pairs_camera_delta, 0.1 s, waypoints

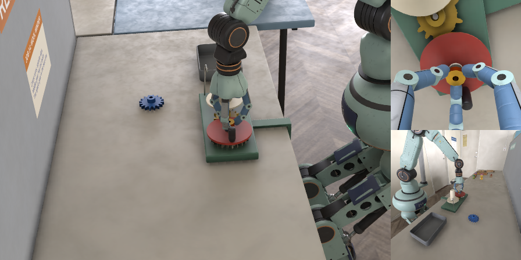R 86 -22 1638, 4 82 57, 70 39 -60, 21, tips 0 -18 146, 16 9 145, -16 10 146. Base. Camera 1004, -5 -81 -58

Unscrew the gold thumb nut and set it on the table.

position x=-1 y=-1 z=-1 rotation rx=-0.6 ry=-12.3 rz=-8.8 grip=-15 thumb thumb_x=+0 thumb_y=+15 thumb_z=-7 index index_x=-16 index_y=-11 index_z=-10 middle middle_x=+18 middle_y=-11 middle_z=-11 | base forward=+0 left=+0 turn_left=+0.0
